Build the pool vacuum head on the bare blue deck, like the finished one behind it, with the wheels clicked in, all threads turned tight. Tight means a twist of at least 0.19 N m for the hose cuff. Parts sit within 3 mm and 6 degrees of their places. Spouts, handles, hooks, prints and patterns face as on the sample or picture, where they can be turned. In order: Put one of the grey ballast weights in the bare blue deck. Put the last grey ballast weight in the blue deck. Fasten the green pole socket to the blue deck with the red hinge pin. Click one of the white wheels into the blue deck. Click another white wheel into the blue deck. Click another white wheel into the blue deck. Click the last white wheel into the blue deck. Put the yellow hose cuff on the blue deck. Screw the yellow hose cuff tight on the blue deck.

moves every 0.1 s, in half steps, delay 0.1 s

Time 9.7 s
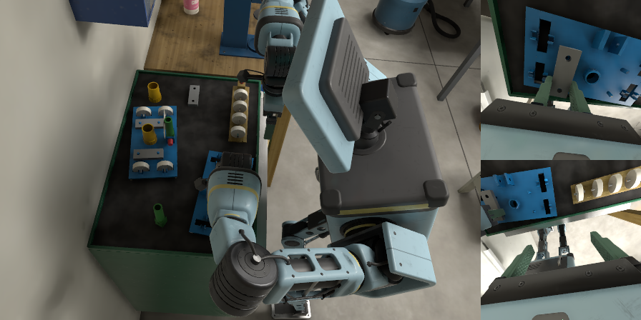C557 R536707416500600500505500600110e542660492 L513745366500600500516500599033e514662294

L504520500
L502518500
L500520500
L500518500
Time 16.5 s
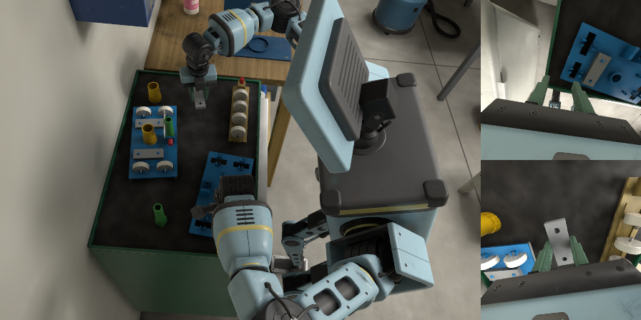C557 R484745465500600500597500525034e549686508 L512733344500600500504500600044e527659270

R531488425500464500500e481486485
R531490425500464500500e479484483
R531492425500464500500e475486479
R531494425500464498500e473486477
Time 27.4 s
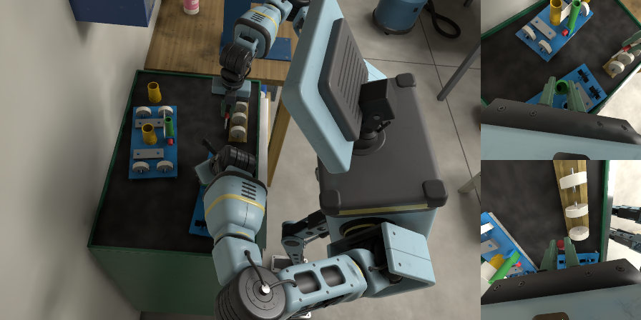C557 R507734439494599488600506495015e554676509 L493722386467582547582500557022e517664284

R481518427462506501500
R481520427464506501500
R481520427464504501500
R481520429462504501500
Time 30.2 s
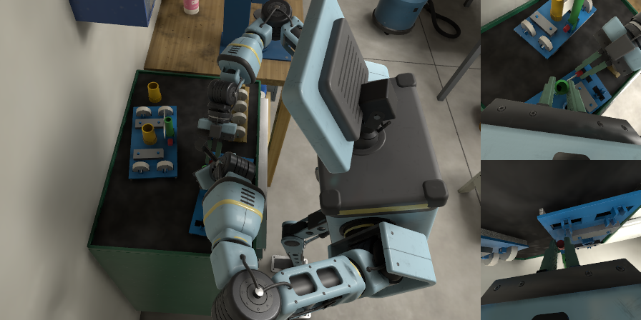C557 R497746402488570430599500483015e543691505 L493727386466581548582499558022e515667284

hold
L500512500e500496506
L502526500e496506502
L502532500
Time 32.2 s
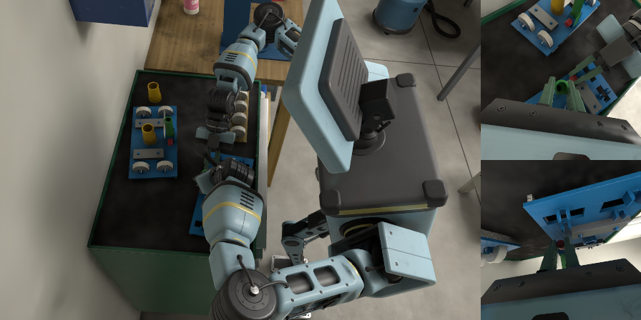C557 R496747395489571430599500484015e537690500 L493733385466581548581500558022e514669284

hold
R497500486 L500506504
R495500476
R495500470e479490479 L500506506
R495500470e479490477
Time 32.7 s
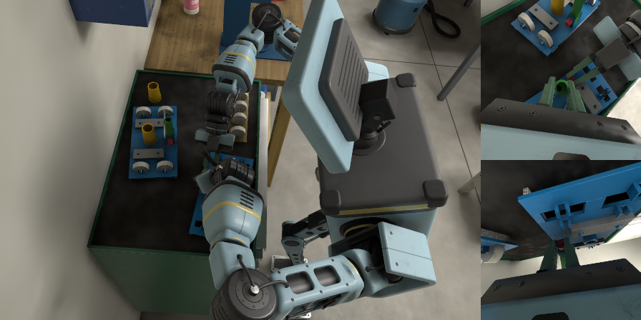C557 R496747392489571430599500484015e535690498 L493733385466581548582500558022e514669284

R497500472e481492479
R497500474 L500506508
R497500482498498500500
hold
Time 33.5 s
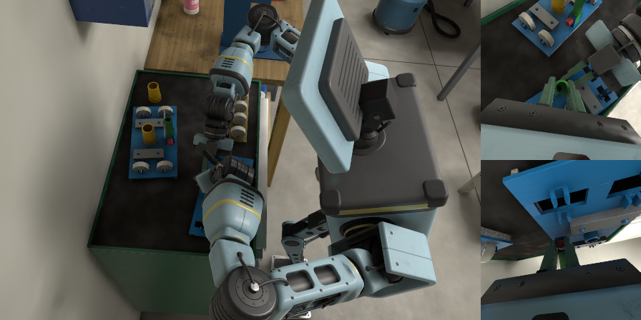C557 R495747389489571430599500484015e532688495 L493733385466582546581501558022e514668285

hold
hold
hold
R500500502
hold
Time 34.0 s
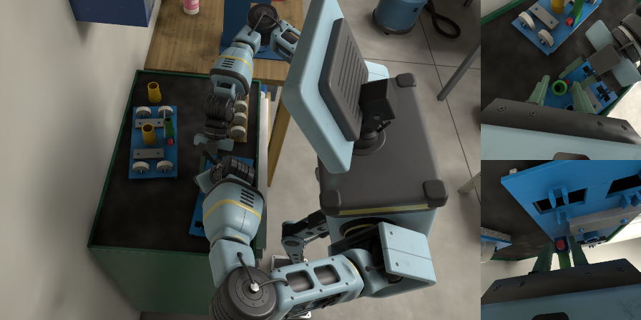C557 R495747389489571431599500484033e532688495 L493733385466582546581501558044e514668285

hold
hold
R503482518 L508480490
R505466534500498500510 L515460475
R509462532506486504500 L512452455
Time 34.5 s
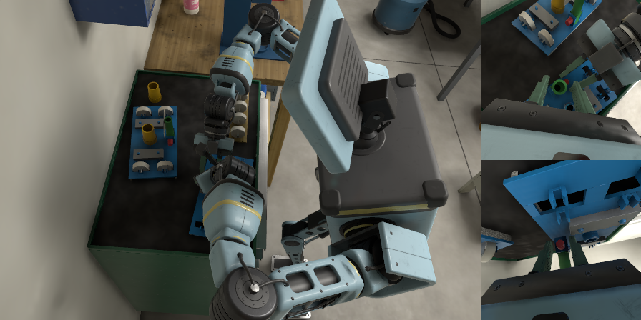C557 R495746390489571431599500484033e533688496 L494732385466582546581501558044e515668284

R513472522512474510500 L503460436e539486434
R513480520514468511500 L495470412e551498414
R515486525514466511500 L494482396e560512404
R519490529514466511500 L496494390
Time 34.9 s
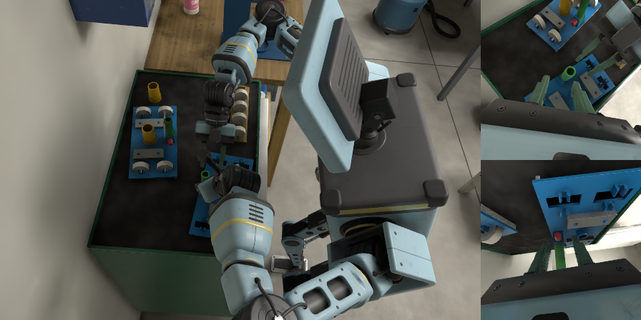C557 R498739396496575434600506500043e537686499 L495723371466582546581501558044e523665270

R519488529514466511500 L496496390
R519492529514466509500 L496502388498500498500
R517494531514466511500 L496506388
R517496531514466511500 L496510388e581548433
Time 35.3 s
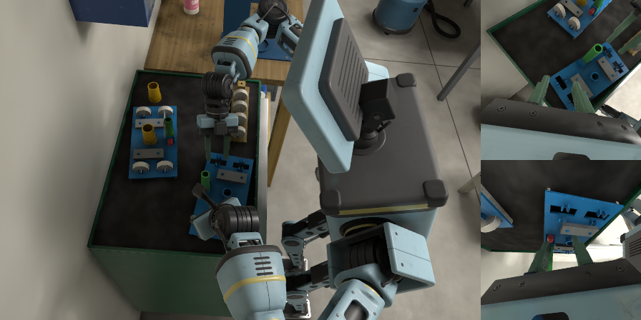C557 R502737402505582443596513526043e538685500 L494721348466582546581501558044e538673250

R519494531514468511500 L496512390e586548439
R519496533514468511500 L496514392500502500500e582546453
R517498533514466511500 L496518398
R515496533514466511500 L495520420
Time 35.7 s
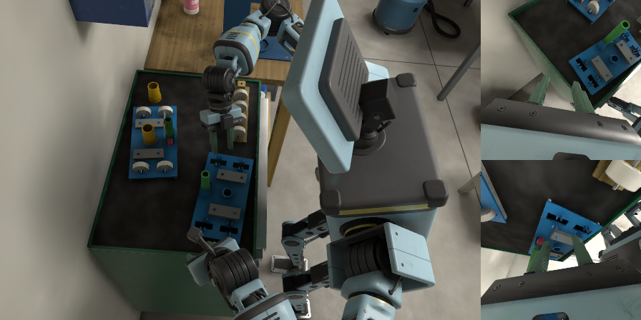C557 R506736409510588453585517550043e540684501 L493724324466582546581501558044e557684236

R517498533514468509500e506488502 L498522446
R517498533514468509500e508486504 L499514472
R517498533514466511500e508488504
R515498533514466511500e508490504
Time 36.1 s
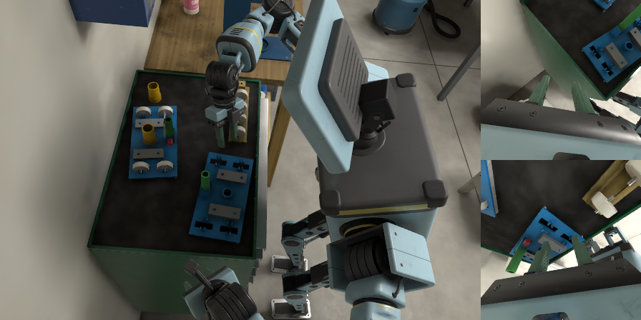C557 R510735417513593465568517571043e541682502 L492728311466582546582501558044e566690232

R515502533514468511500
R515500533514468511500
R515500533514466511500
R515500531514466511500
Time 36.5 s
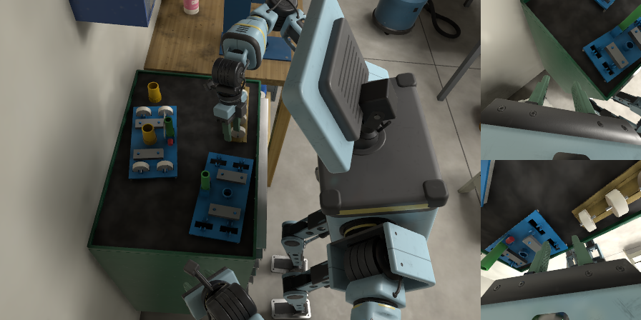C557 R513735424511597478547514587043e544680504 L492728311466582546582501558044e566690232

R515502533514466511500
R515504533514468511500
R515504533514468511500
R511508530514468511500e512494508
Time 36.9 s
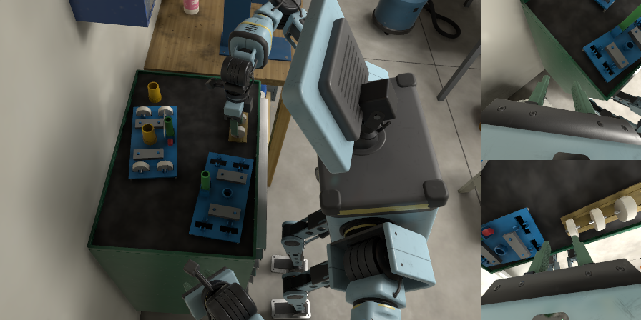C557 R516736431506599491522508597043e546680506 L492728311466582546582501558044e566690232

R509512524512470510500
R507508514508482506500
hold
hold
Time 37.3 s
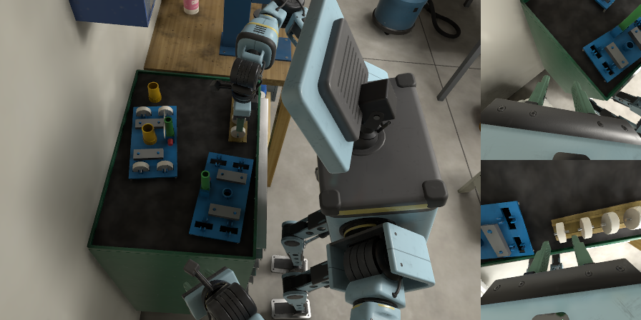C557 R518737436500600500502500600043e549680507 L492728311466582546582502558044e566690232

hold
R496520500
R494540502
R496546502
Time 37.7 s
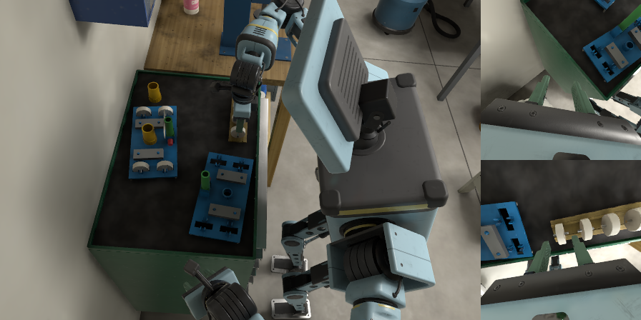C557 R518740436500600500503500600043e548680507 L492728311466582546582502558044e566690232

R498538500
R500522500 L500500500
hold
R500500500
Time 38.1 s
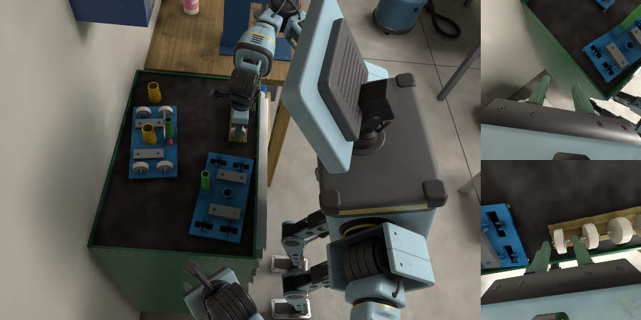C557 R517747436500600500503500600043e547684507 L492728311466582546582502558044e566690232

R500500500500498500460
R500500500500498500460
R500500500500500500466
hold
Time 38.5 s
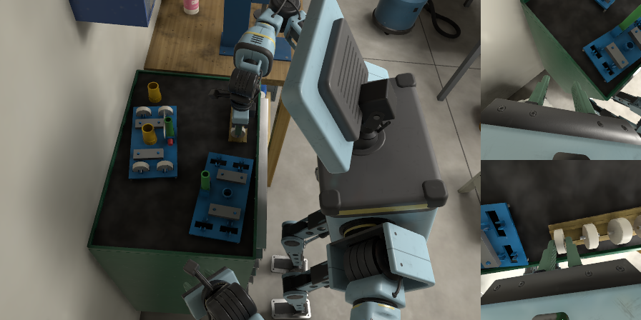C557 R517747436500600500502500600020e547684507 L492728311466582546582502558044e566690232

hold
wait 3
R500474500
R500448496e506472500
R499446476500502500500 L500500500
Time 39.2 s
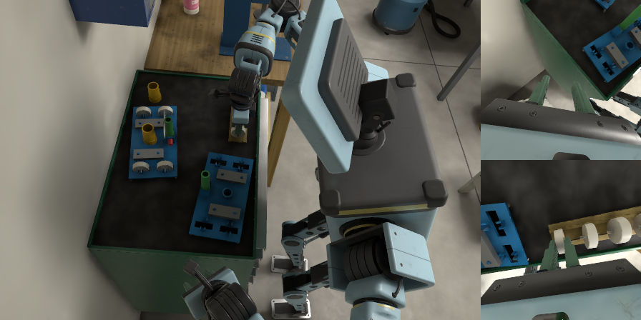C557 R518746436500600500502500600015e548683507 L492728311466582546582501558044e566690232

R498458450
R495472422500504500500
R492480406e431464427
R492488398500504500500e429466417
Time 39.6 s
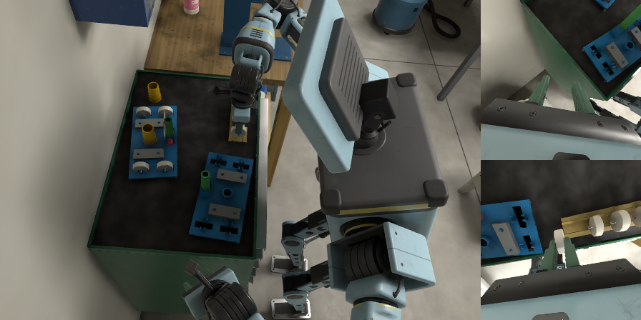C557 R517735427500600500504500600015e541676500 L492728311466582546582502558044e566690232

R488490398498504500500e437472412
R484496401498504500500e440482410
R478496401498504500500e448486406
R474500401500504500500e452492406
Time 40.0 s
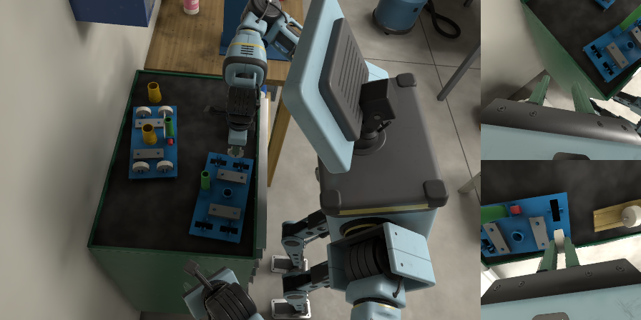C557 R515733405500600500507500600015e526670481 L492728311466582546582502558044e566690232

R472500403500504500500e460494403
R468504405500506500500e466502409
R464504405498506502500e472504405
R460508407498504502500e478506405
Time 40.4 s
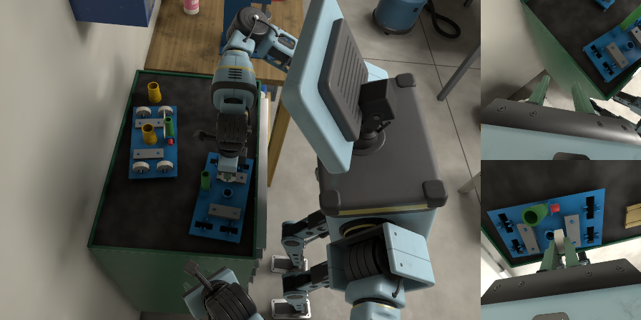C557 R509733384501600501510499599015e517669460 L492728311466582546582502558044e566690232

R458510410
R455508414500504502500
R455514422
R464518439498504502500
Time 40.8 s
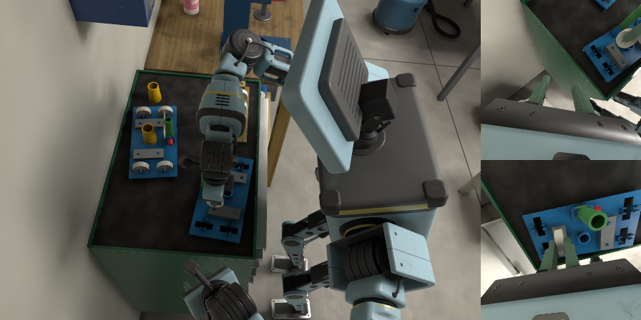C557 R501735367501600500513500599015e514672440 L492728311466582546582502558044e566690232

R474518461
R485512483
R494504496500500500500
hold
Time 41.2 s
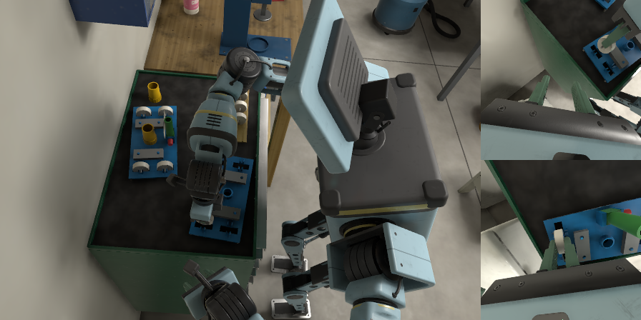C557 R495738355500600500515500599015e513675430 L492728311466582546582502558044e566690232

hold
R500504500
R498510500502500500500
R498518500
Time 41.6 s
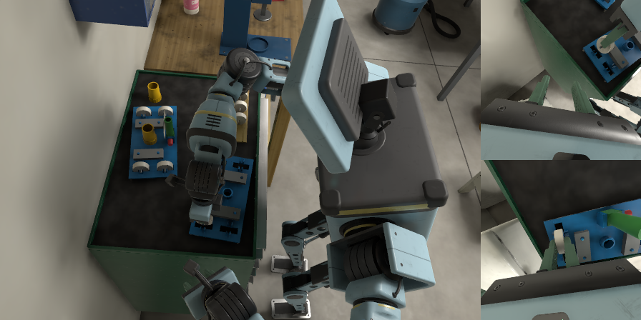C557 R494739355500600500515500599015e513676430 L492728311466582546582502558044e566690232

R500522500
R500524500
R500522500
hold
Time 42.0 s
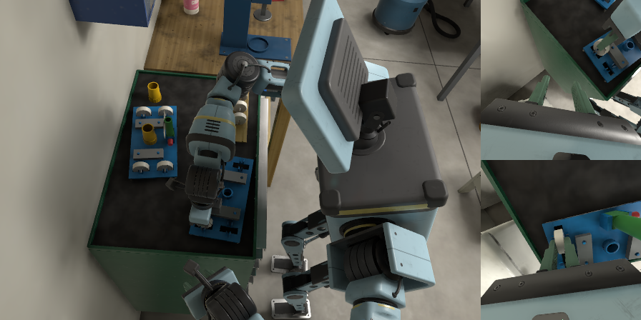C557 R494744355500600501515499599015e512678429 L492728311466582546582501558044e566690232

R500504500
hold
hold
R500510500
R500520500
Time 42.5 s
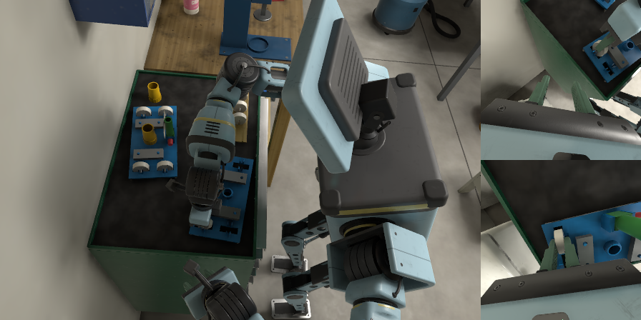C557 R494745355500600501515499599015e512679429 L492728311466582546582502558044e566690232

R502524500
R500522500
R500522500
R500530500
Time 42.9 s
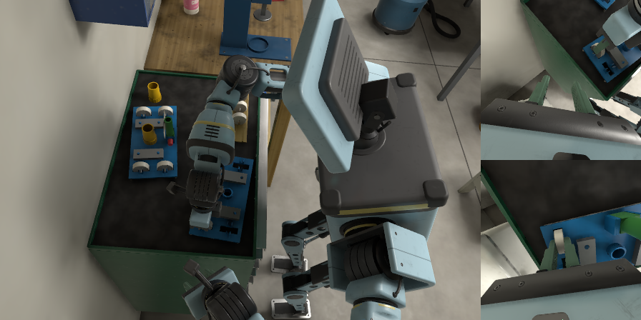C557 R494748355500600501515499599015e512681429 L492728311466582546582502558044e566690232

hold
R500532502
hold
hold
R500512502
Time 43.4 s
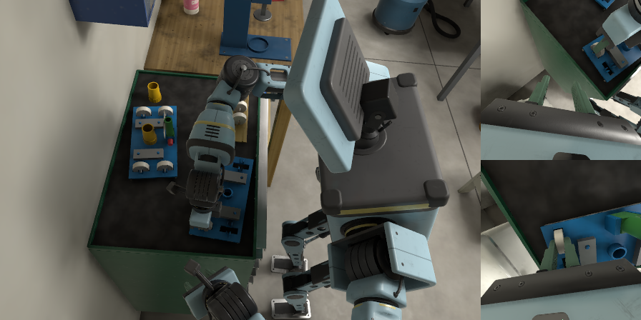C557 R494748355500600500515500599015e512681428 L492728311466582546582502558044e566690232

R500498502500500500515e502490502
R500494502
hold
hold
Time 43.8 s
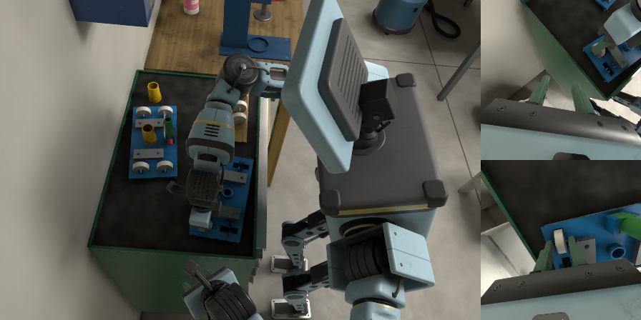C557 R494748355500600500515500599030e512680429 L492728311466582546582502558044e566690232

R500498500
hold
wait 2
R500480500
R504458504500500500512
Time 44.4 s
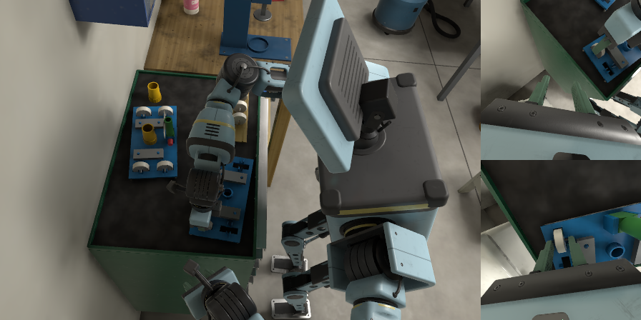C557 R494747355500600500515500599030e512679429 L492728311466582546582502558044e566690232

R519452519
R538462541500498500500
R553472564
R559478580500496498500
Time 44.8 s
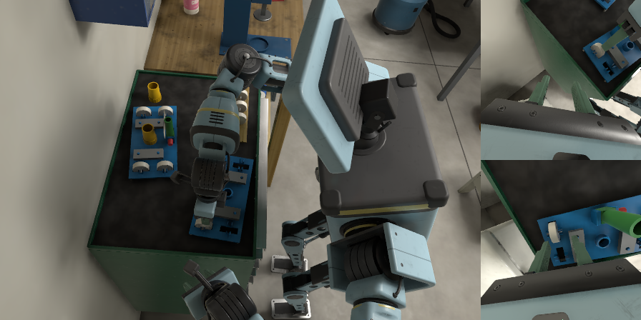C557 R498739359500600500515500599042e513674434 L492728311466582546582501558044e566690232

R559486588e516474591
R558488592500496498500
R554492596
R548494598500498498500
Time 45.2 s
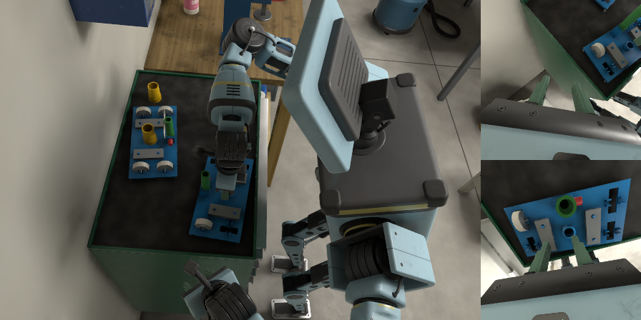C557 R509735375500600500513500599042e516669454 L492728311466582546582501558044e566690232

R540496601502496498500
R534498603e542504600
R526500605500496500500e556504602
R520500607
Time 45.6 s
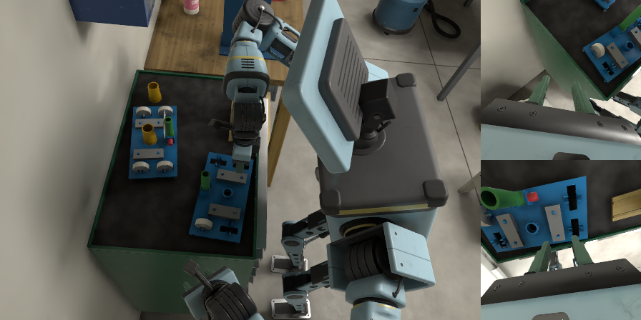C557 R519734399500600500510500600042e524669475 L492728311466582546582501558044e566690232

R514502608502498498500
R506502608502496498500
R498506608
R494506608500498500500e589534577
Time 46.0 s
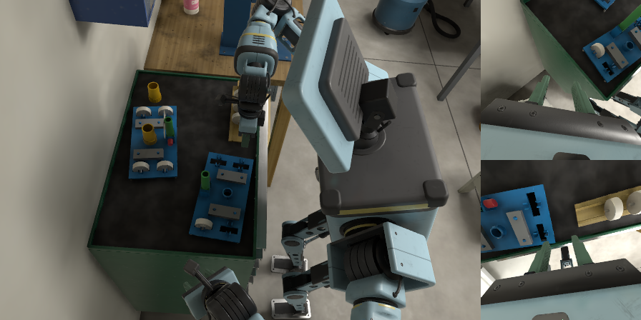C557 R522734422500600500507500600042e538674497 L492728311466582546582501558044e566690232

R490508606502496500500e587532567
R486510599e578534555
R485516577502498500500
R488516553
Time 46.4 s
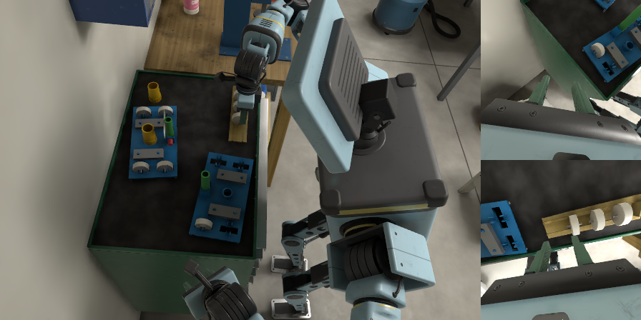C557 R520736444500600500505500600042e557682512 L492728311466582546582502558044e566690232

R491510526
R496504508
hold
R500500500500500500500
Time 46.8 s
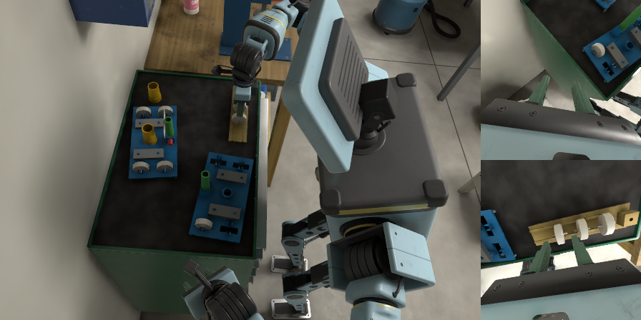C557 R519738451500600500505500600042e562685515 L492728311466582546582502558044e566690232

hold
R500502500
R500518498
R500534496
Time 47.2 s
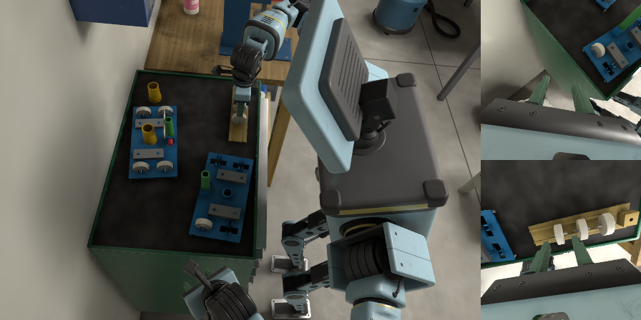C557 R518738451500600500505500600042e562685515 L492728311466582546582502558044e566690232

R500540498
R500536498
R500522500
R500508500
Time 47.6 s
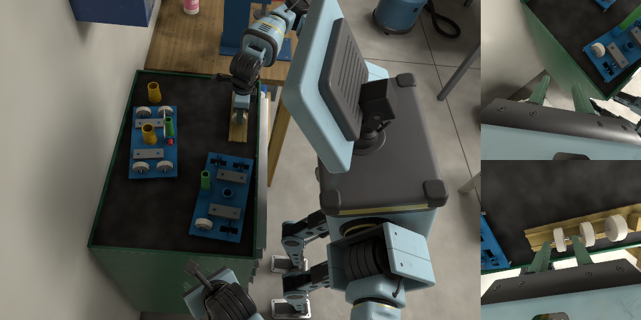C557 R519746451500600500505500600042e561688515 L492728311466582546582502558044e566690232

hold
R500500500500500500460
R500500500500500500460
R500500500500500500460
hold
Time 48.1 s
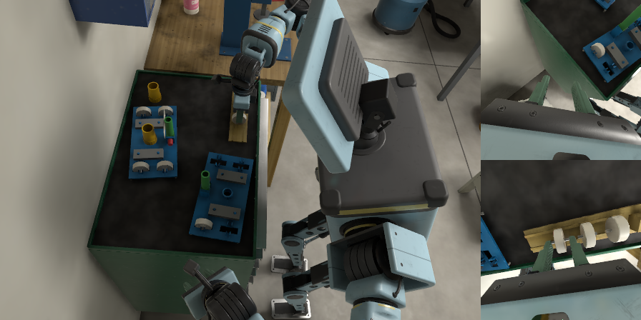C557 R519747451500600500505500600026e561688515 L492728311466582546582502558044e566690232

hold
hold
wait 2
R500474500
R500448496
